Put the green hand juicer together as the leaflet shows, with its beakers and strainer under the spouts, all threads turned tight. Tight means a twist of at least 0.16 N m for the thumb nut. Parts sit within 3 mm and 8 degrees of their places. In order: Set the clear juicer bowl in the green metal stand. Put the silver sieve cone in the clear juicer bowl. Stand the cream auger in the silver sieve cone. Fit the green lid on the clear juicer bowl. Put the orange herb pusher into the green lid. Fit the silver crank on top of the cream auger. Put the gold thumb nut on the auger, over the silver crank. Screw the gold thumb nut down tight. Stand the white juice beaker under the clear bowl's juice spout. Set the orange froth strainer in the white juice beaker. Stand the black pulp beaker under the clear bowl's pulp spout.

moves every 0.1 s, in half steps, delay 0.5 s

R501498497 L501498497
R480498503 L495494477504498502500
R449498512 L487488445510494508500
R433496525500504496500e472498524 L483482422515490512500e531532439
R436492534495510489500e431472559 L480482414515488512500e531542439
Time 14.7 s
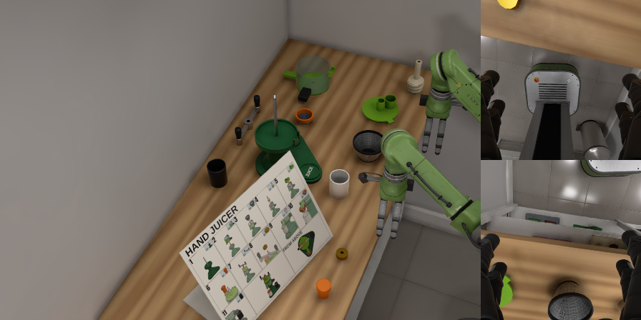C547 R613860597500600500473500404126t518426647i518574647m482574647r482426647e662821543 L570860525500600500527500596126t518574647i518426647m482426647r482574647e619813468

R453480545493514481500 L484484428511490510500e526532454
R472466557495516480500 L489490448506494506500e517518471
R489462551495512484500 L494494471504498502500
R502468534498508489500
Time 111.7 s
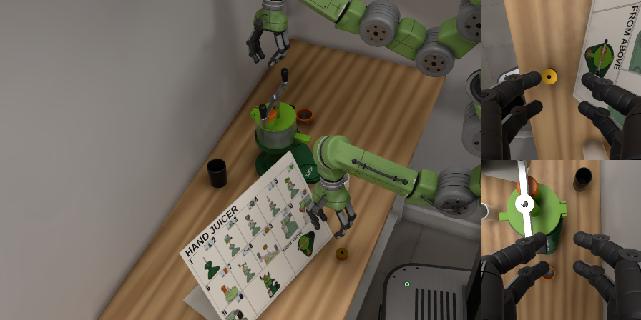C547 R492803628484594469412500547028t519478647i518522646m482522646r482478646e569772619 L533862513500599485414507551042t518529647i518471647m482471647r482529647e605814499

R503500501500500500500 L502512495513490503500
L502504495507496501500
hold
R504498498
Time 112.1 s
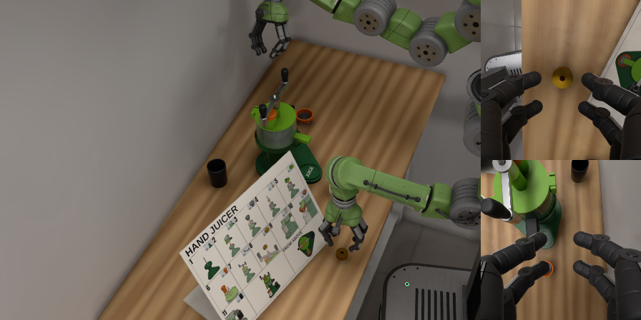C547 R494810643484590459412506548028t519478647i518522646m482522646r482478646e568774630 L538874512500600494405502532042t518529647i518471647m482471647r482529647e612821497

hold
hold
hold
R501498497
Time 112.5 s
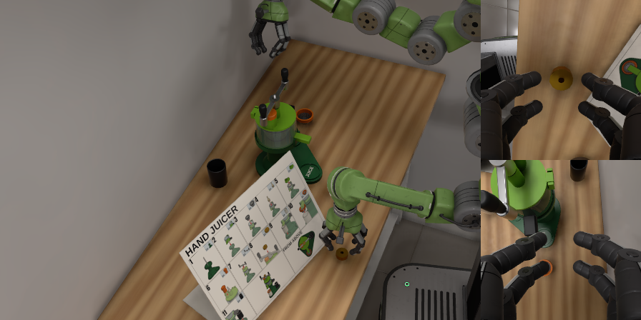C547 R494811643484590459412506548028t519478647i518522646m482522646r482478646e568773630 L538876512500600500404500527042t518529647i518471647m482471647r482529647e613822497

R500498496 L499500498
hold
hold
hold
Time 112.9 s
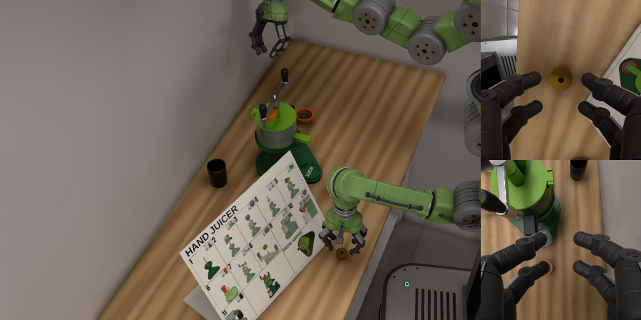C547 R494811643484590459412506548028t519478647i518522646m482522646r482478646e568774630 L538876512500600500404500527042t518529647i518471647m482471647r482529647e613822497

L504520498t500497500i500503500m500503500r500497500
L504542498t500495500i500505500m500505500r500495500
L504548498t500495500i500505500m500505500r500495500
L502540499t500495500i500505500m500505500r500495500
L502530499t500495500i500505500m500505500r500495500
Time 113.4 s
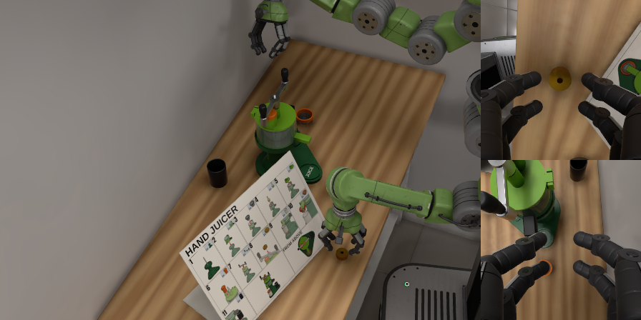C547 R493811643484590459412506548028t519478647i518522646m482522646r482478646e568773630 L537876512500600500404500527042t518529647i518471647m482471647r482529647e613822497

L502516499t500495500i500505500m500505500r500495500
L502506499t500495500i500505500m500505500r500495500
Lt500495500i500505500m500505500r500495500
Lt500495500i500505500m500505500r500495500
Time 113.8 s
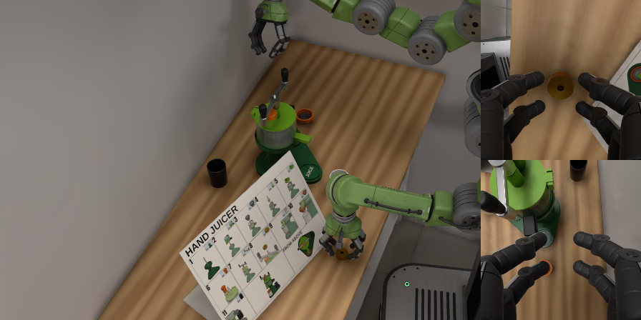C547 R493811643484590459412506548028t519478647i518522646m482522646r482478646e568774630 L537885512500600500404500527031t518523647i518476647m482476647r482524647e613825497

Lt500495500i500505500m500505500r500495500
Lt500495500i500505500m500505500r500495500
Lt500500499i500505500m500501500r500495500
Lt500501500i500501500r500495500
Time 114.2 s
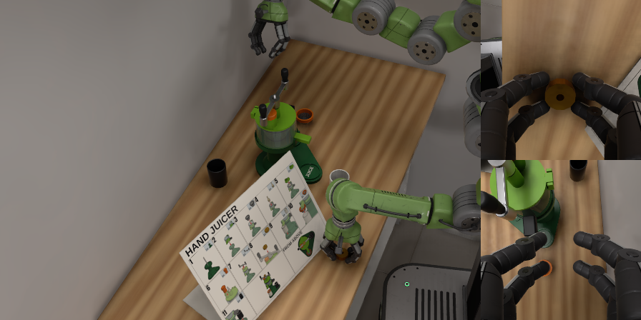C547 R493811643484590459412506548028t519478647i518522646m482522646r482478646e568774630 L537887512500600500404500527019t518517647i518482647m482482647r482518647e613826497

Lt500496499i500504498m500505498r500496498
Lt500490497i500510496m500512496r500491496
Lt500488495i500515493m500516493r500486493
Lt500492497i500513495m500513495r500489495
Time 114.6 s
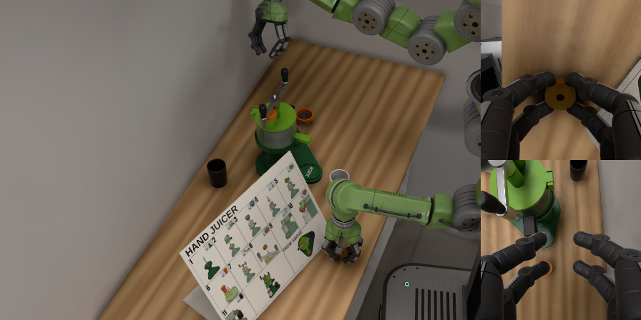C547 R493811643484590459412506548028t519478647i518522646m482522646r482478646e568774630 L537887512500600500404500528011t519513647i518486647m482486647r482513647e613826497

L501496497
L501478497m500511496
L502460499498498501500
L503454501493486504500
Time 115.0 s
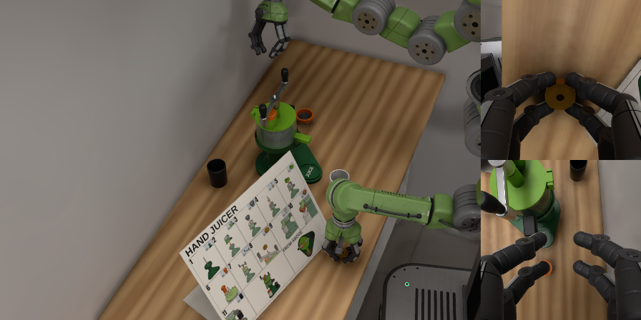C547 R493811643484590459412506548028t519478647i518522646m482522646r482478646e568774630 L537887512500600500404500527008t519512646i518487647m482487646r482511646e613826497

L503452505490472507500
Re498498501 L503436523492466511500e497502499
L503422546496466511500t499490496i500514494m500514495r500487495
L505418563501470511500t499489495i500516493m500515494r500486494
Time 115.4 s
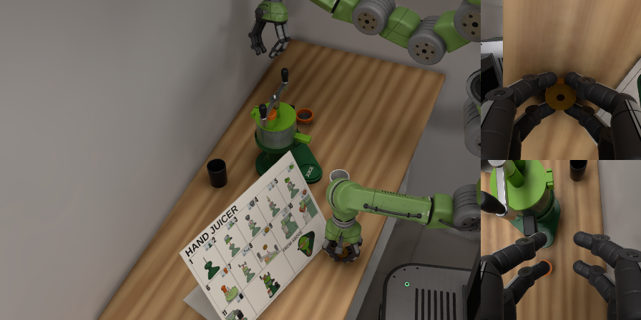C547 R493811643484590459412506548028t519478647i518522646m482522646r482478646e568773630 L537883512500600500404500527007t519512646i518488646m482488646r482511646e613825497

L502418575504474509500m500516493r500485493
R504500498 L498422581506476508500
L495424583508476507500
L488428582510478506500e455468531
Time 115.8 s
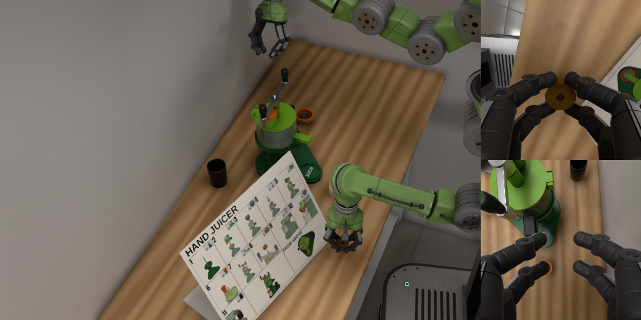C547 R493811643484590459412506548028t519478647i518522646m482522646r482478646e568773630 L537872515494600494400495508007t519511646i518488646m482488646r482511646e613824496

L481430583510478506500
L475432584510480506500
L471436584509480504500
L463434583509480504500
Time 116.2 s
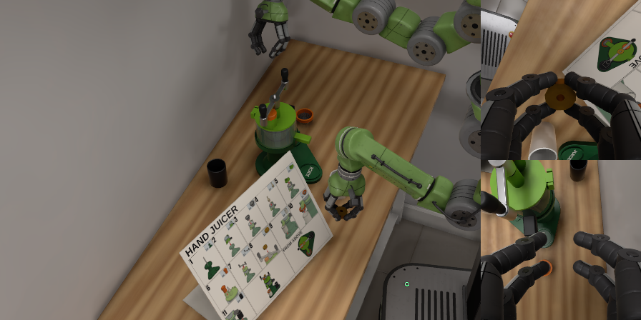C547 R493811643484590459412506548028t519478647i518522646m482522646r482478646e568773630 L537856531488599495401488489007t519511646i518488646m482488646r482511646e606820500

L460436581508480503500
L454438579508480503500
L451438576507482501500
L448440575506482499500
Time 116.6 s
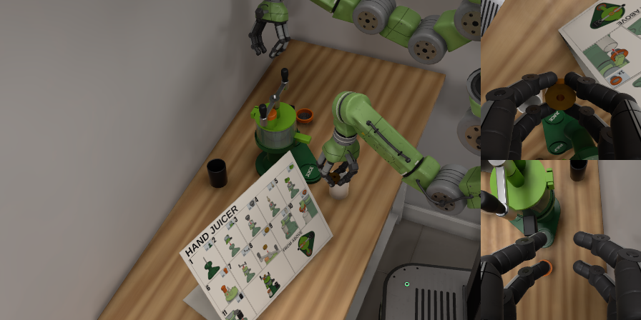C547 R494811643484590459412506548028t519478647i518522646m482522646r482478646e568773630 L532841550484599499405484472007t519511646i518488646m482488646r482511646e595812509

L445442574506482499500
L441442574506482499500
L438444573505482497500
L436446572505482497500
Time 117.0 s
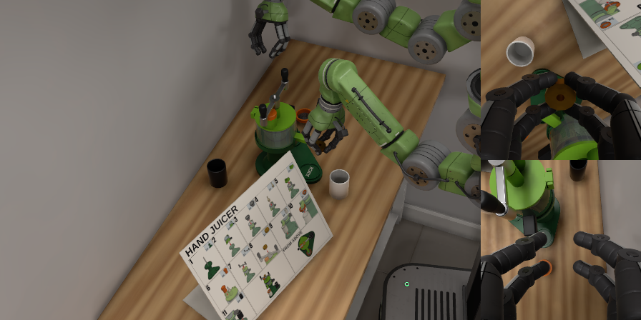C547 R493811643484590459412506548028t519478647i518522646m482522646r482478646e568773630 L521827569483599501411485456007t519511646i518488646m482488646r482511646e582802523

L436450568505480497500
L445460556504474496500
L457472539504468494500t499489495r500486494
L477488516504466491500
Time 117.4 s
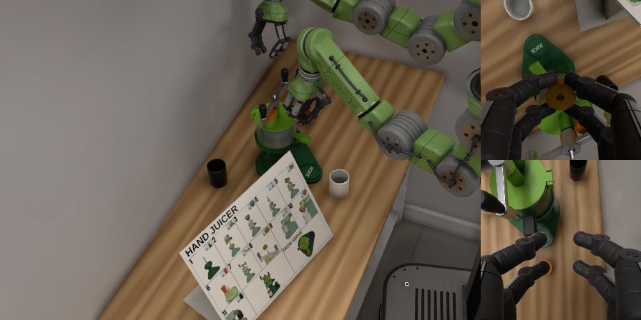C547 R493811643484590459412506548028t519478647i518522646m482522646r482478646e569773630 L509815586485599501418489444007t519511646i518488646m482488646r482511646e568789538

L493500499504464489500
L501508493502464490500
L503508492500466491500
L504508494501474493500
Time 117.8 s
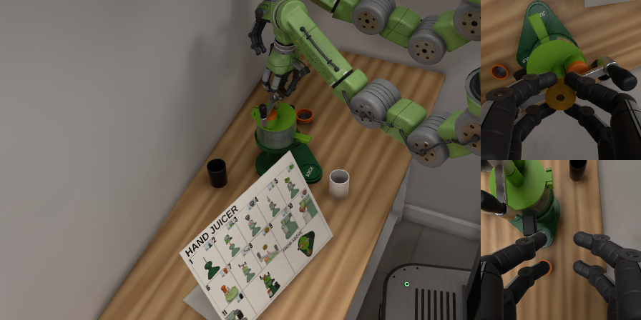C547 R493811643484590459412506548028t519478647i518522646m482522646r482478646e569773630 L498808599489599501427492432007t519511646i518488646m482488646r482511646e555776550

L503506496502484495500
Le502458495
L504498496500498500500
hold
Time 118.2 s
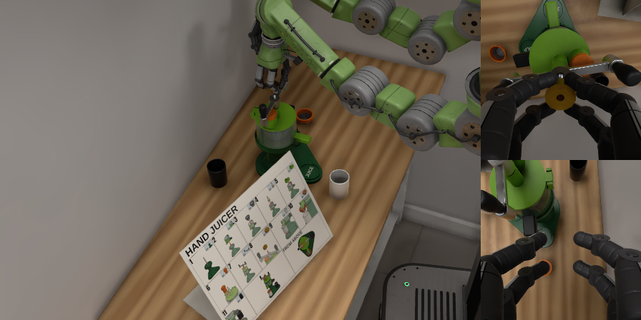C547 R493811643484590459412506548028t519478647i518522646m482522646r482478646e569773630 L496808600498600500450498414007t519511646i518488646m482488646r482511646e551773551

hold
Le503458492
L504496494
L504496494
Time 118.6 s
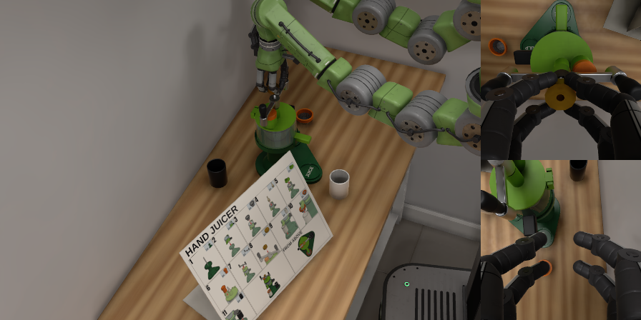C547 R493811643484590459412506548028t519478647i518522646m482522646r482478646e569773630 L496810600500600500456500410007t519511646i518488646m482488646r482511646e551773551

L504494491
L506496490
Le504460491
Lt499488495i501516493m501516493r501487495
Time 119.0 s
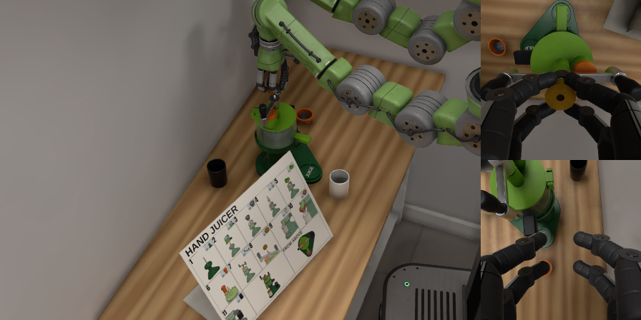C547 R493811643484590459412506548028t519478647i518522646m482522646r482478646e569773630 L496809600500600500456500410007t519511646i518488646m482488646r482511646e551773551

hold
L504498496
L504502496
L504506496
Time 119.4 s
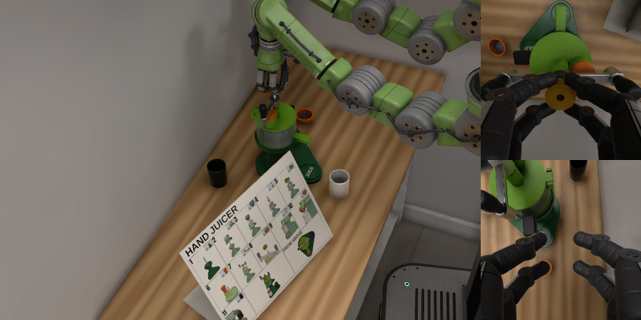C547 R493811643484590459412506548028t519478647i518522646m482522646r482478646e569773630 L496809600500600500456500410007t519511646i518488646m482488646r482511646e551773551

L506510495
L506508495
L504508496
L504506496
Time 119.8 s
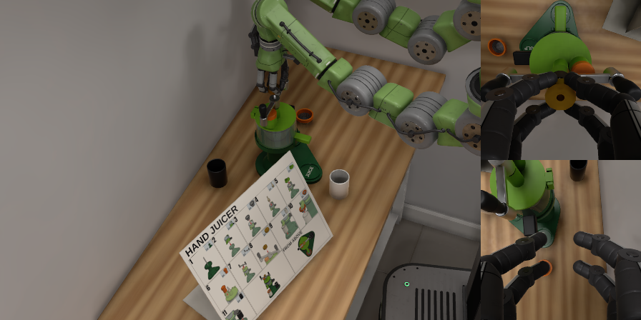C547 R493811643484590459412506548028t519478647i518522646m482522646r482478646e569773630 L496810600500600500456500410007t519511646i518488646m482488646r482511646e551773551

L504506496
L504508494
L504506494
L504496496
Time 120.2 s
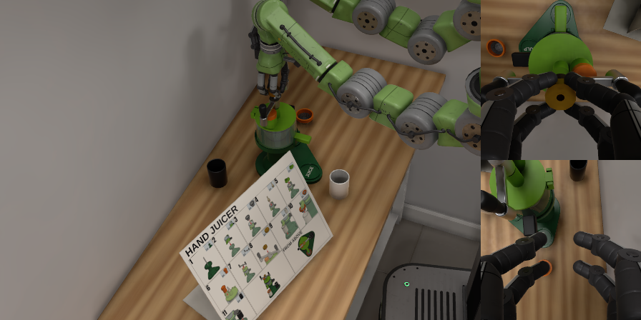C547 R493811643484590459412506548028t519478647i518522646m482522646r482478646e569773630 L496812600500600500456500410007t519511646i518488646m482488646r482511646e551775551

hold
L504498494
hold
hold
